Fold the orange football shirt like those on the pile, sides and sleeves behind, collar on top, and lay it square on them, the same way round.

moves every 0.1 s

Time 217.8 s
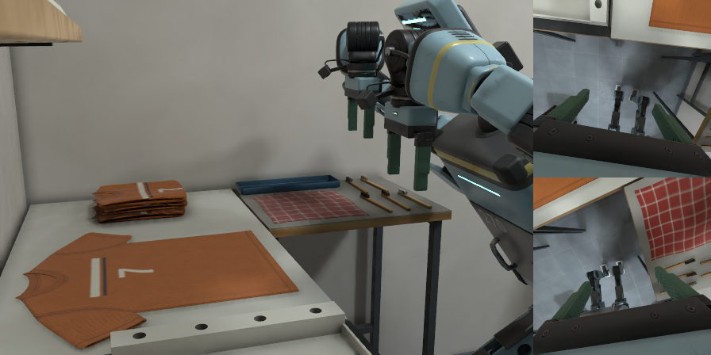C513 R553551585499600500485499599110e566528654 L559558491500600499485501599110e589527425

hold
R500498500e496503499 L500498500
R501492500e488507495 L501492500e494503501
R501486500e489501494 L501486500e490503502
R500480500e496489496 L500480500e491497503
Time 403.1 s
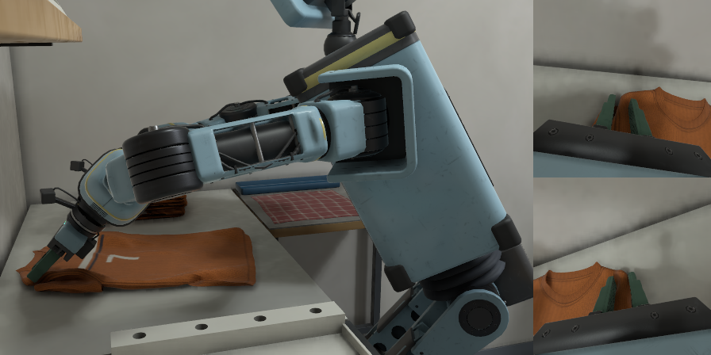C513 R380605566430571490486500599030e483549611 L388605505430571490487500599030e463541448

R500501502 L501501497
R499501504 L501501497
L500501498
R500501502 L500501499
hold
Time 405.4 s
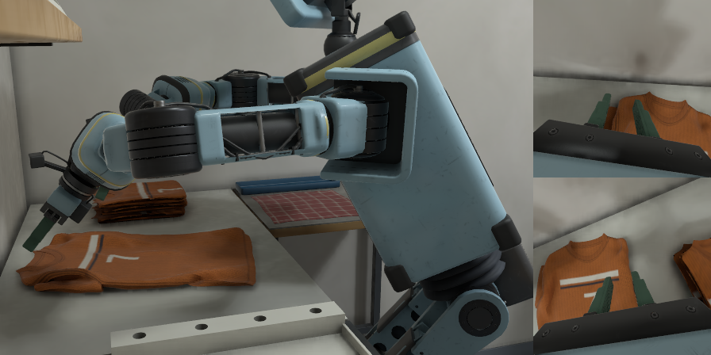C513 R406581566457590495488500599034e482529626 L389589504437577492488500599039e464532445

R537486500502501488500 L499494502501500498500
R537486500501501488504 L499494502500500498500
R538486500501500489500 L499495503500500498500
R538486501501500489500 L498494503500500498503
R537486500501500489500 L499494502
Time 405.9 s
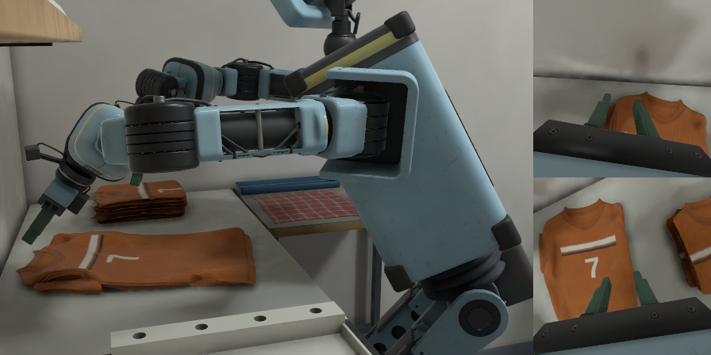C513 R427573566475597497488500599040e484523632 L389586505440579493488500599040e463530446

R537486500501500490500 L499494502500500499500
R538485500501500490500 L499494502500500498500
R537485501501501490503 L499494502
R537486501501501491500 L499495502501500499500
R536486500501500492503 L499495503501500498500
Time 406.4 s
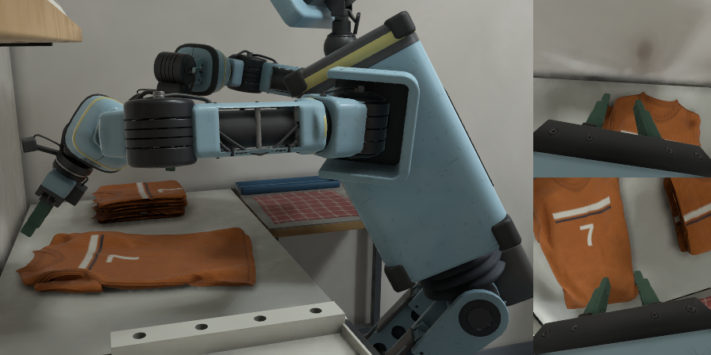C513 R447565566492600499489500599043e486519636 L388583507442581493488500599042e463529447

R529488500501500493500 L499495502500500498503
R521492500501500494500 L499497502
R511496499
hold
R500500500
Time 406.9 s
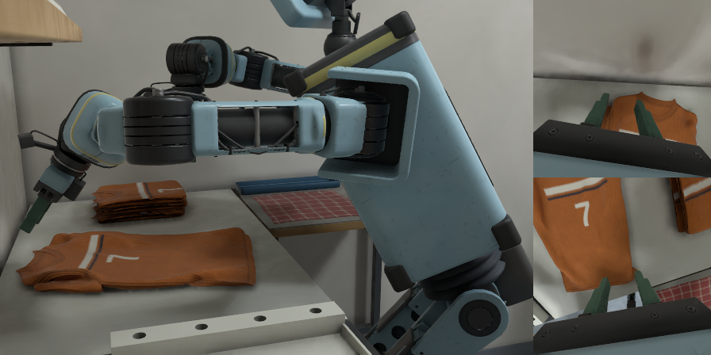C513 R456561566500600500488500599044e487517637 L388581507443582493489500599045e462528448

hold
hold
hold
R504503494 L499501500
R509507488 L499503501
R515512481 L499506503
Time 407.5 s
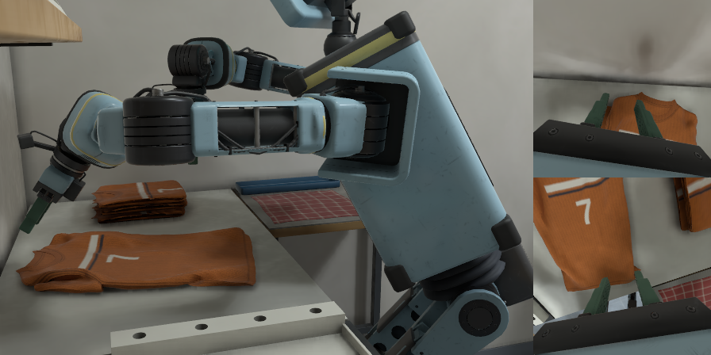C513 R458563563500600500488500599044e486518635 L387582508443582493488500599045e462528449

R519514477 L498507504
R521515474e495502482 L498508504
R521516474 L498508504500500500497
R521516475500501500500 L498508504500500500497e498500504
R520516475 L498507504
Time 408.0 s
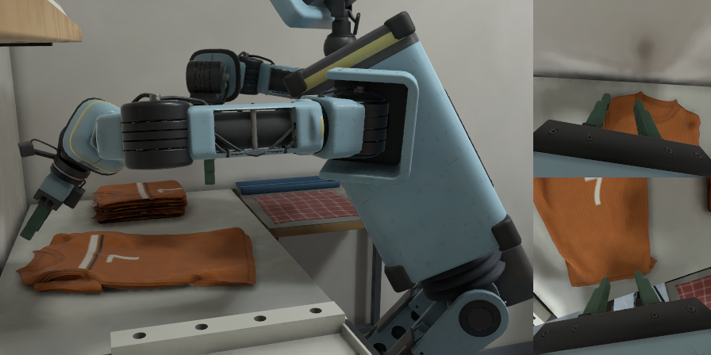C513 R469571550500600500489500599044e483520626 L386586510443582493488500599042e461530451

R520517475 L498508504500501500500
R520518475 L498509504
R520519475 L497510503
R519520476 L497510504
R518522478499501500500 L497512503
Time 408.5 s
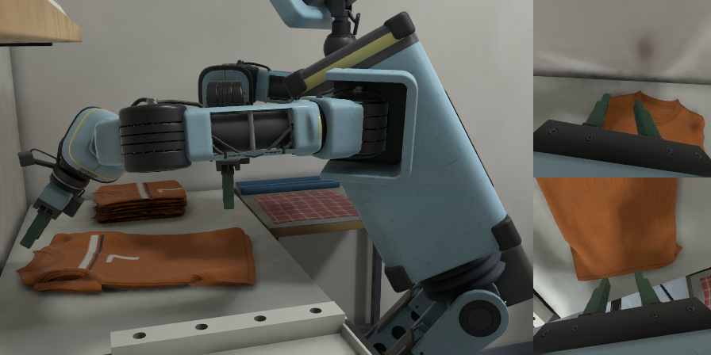C513 R479581536500600500489500599044e481525614 L385591512443582494489500599042e459532453

R516525480 L497513503500501500500
R514527482 L497515503
R513529484 L497517503
R512531485 L497518502
R511531487 L497518501e498506506
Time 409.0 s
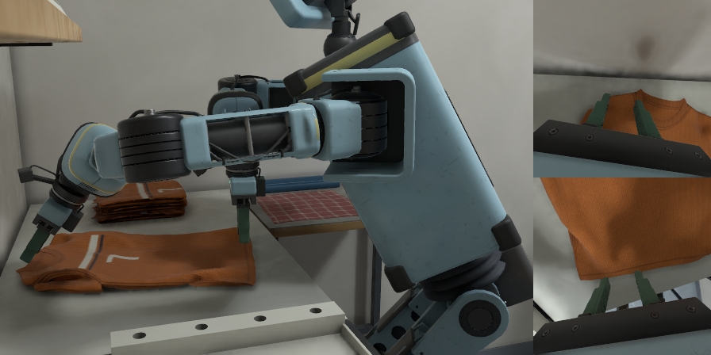C513 R487596527500600500490500600044e481533604 L383599513443582494490500600042e458537456

R507526492 L498516501
R503519496500500500500 L498512501
R501511499 L500508501
L500502500
hold
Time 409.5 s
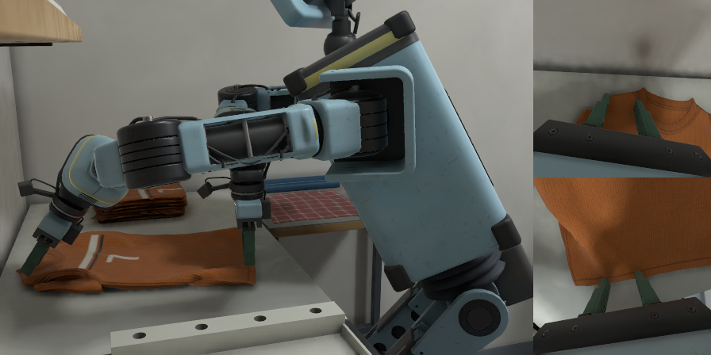C513 R489605524500600500490500600044e482538601 L383605513443582494490500600042e458539458

hold
hold
R500502500 L499501501
R499504499 L499503501
R499506499500501500500 L499506502
R498507499 L499508502500501500500
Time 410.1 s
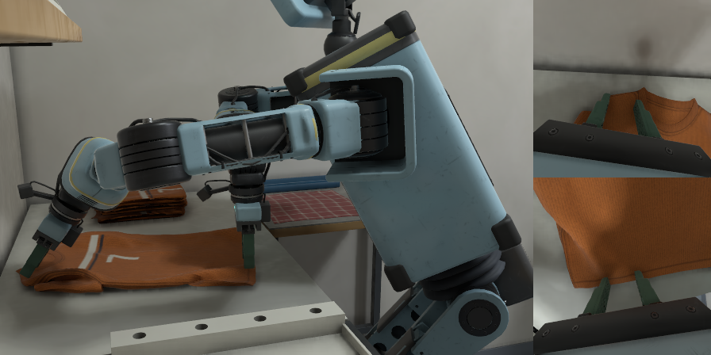C513 R488607524500600500491500600044e482538600 L382607514443582494490500600042e458539458

R498508499500501500500 L499508503
R498508499 L499508503500501500500
R498507499500501500500 L499506502
R499505499500501500497 L499504501500501500497
R499503500500500500508 L499503501500501500508
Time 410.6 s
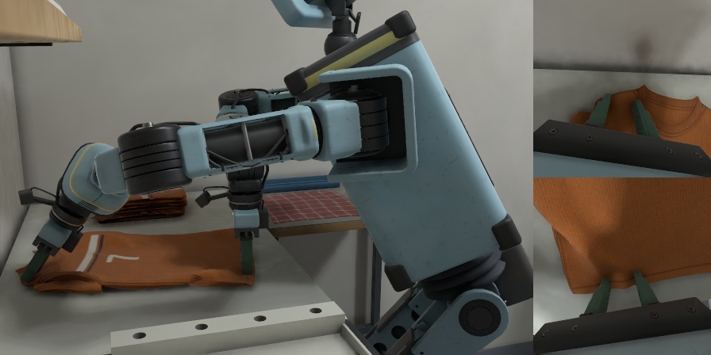C513 R488610523500600500492500600041e482540600 L382609515443582495492500600039e458541460

hold
hold
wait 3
R499503501500500500496 L500503500500500500495
R499503502500500500490 L500503501500500500490
L500503502
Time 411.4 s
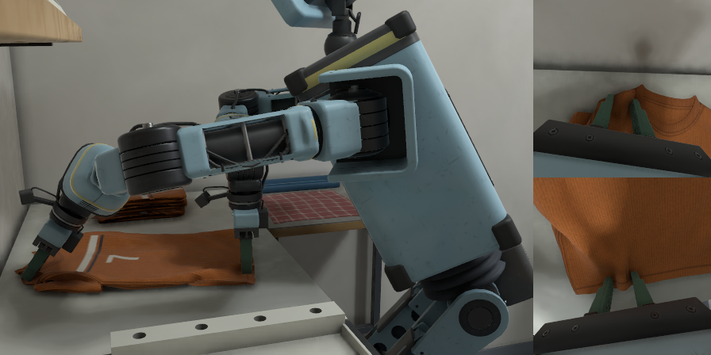C513 R488610524500600500492500600032e482540600 L382609515442582495492500600030e457541460

R499503503500500500497 L500503502501500499497
L500503502
R500503503501501500496 L500503502500500500496
R500503503 L500503502
R500503503500500500496 L500503502500500499496
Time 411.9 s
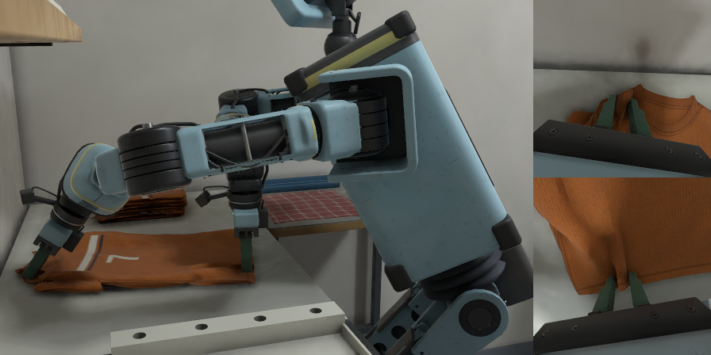C513 R487610524500600500493500600025e482540601 L381609516442581495492500600023e457542461

R499503504 L500503502
R499503503500500500496 L500503502500500499496
R500503503 L500503502
R500503503501500500495 L500503502500500500496
L500503502
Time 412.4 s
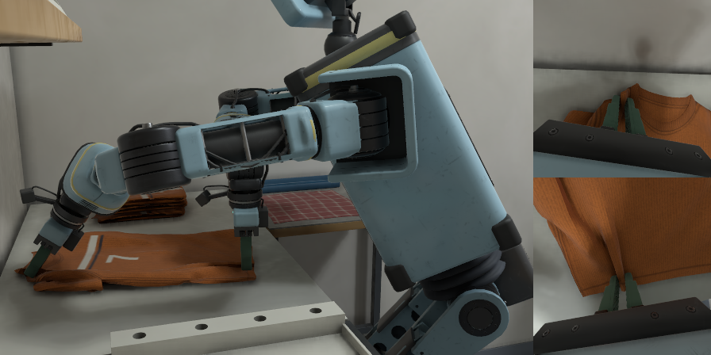C513 R487610526500600500493500600012e482540602 L381609517442582495492500600012e457542462

R499503503500499500494 L500503502500500499494
R499503504500500500494 L500503502500500499494
L500503502
R500503503 L500503502
hold
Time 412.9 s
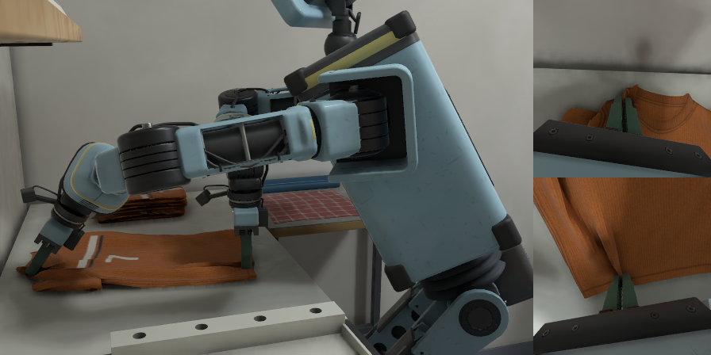C513 R487610526500600500493500600004e482540603 L381609518443582495492500600004e457542462

R499503504 L500503502
L500503502
hold
hold
hold
R500498503 L500498501
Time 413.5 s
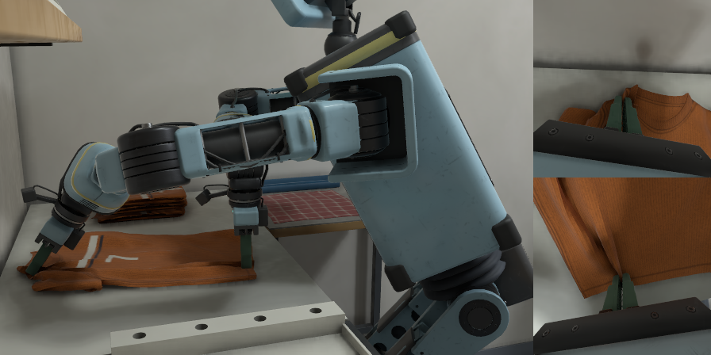C513 R487610527500600500493500600004e482540603 L381609519443582495492500600004e456542463

R500493504 L500492502
R500485505 L499485504e498489502
R500479506 L499480506
R500477507 L499477508
R500478508 L499478508
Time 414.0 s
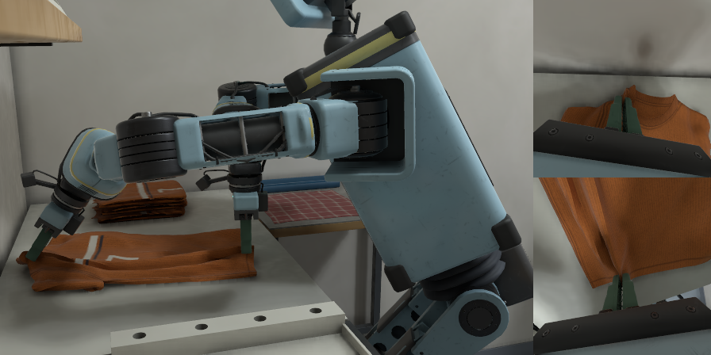C513 R487601530500600500493500600004e481535607 L381601522443582495492500600004e456537464

R501478509 L499479509
R500478510 L499479510
R500479511500500499500 L498479512
R500480512e500487514 L498480512
R500481513e501485514 L498479513e498488509
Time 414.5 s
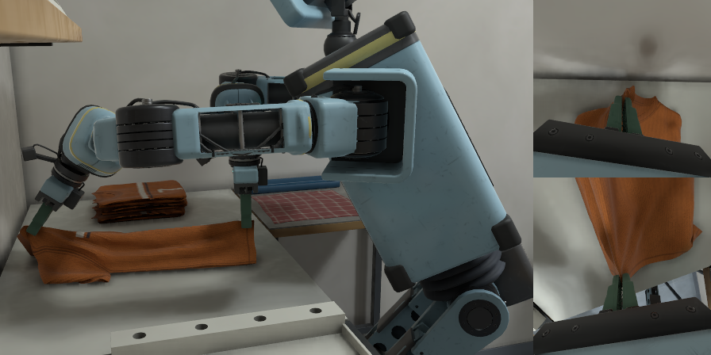C513 R487590536500600500492500600004e481529613 L380590527443582495492500600004e455533467

R500480513 L499480513e497487512
R500481514 L498479514
R499483516501500500500 L499485515500500500500
R499483516502500500500 L497482517500500502500
R499484517502500500500 L498484517
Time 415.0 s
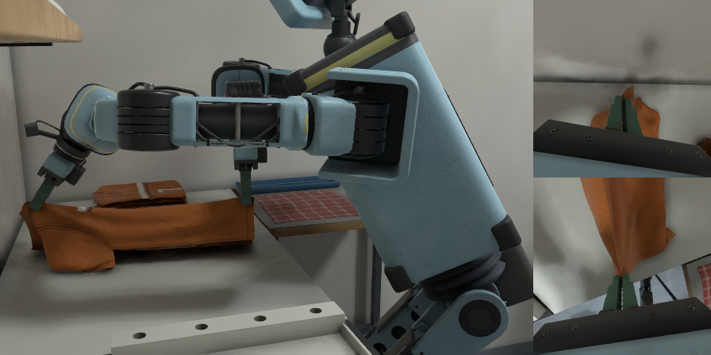C513 R487580544500600501492499600004e482522621 L379580535442582495492500600004e453528474

R499485518502500500500 L498485518500500501500
R499486519502500500500 L498485519500500501500
R499486519502500500500 L498486520
R499487520503500500500 L498487519500500502500
R499488520 L497488520
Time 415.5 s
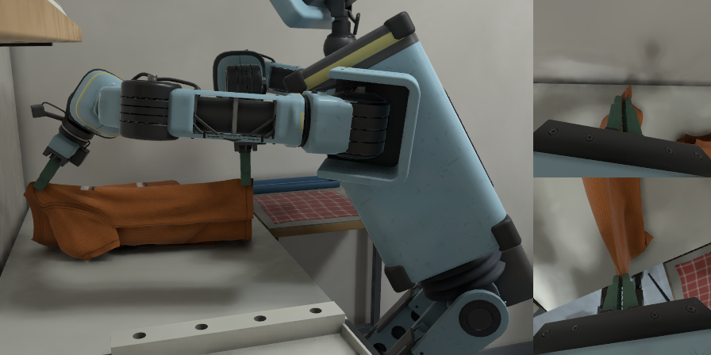C513 R487572554500600505492495600004e484518629 L378572545441580495492500600004e453525483

R499489521502500500500 L497488521500500502500e500491522
R498490522502500500500 L498489522e501492522
R498491521502500500500 L498489521
R499493517502500500500 L499493517500500501500
R499495512502500500500 L499495512
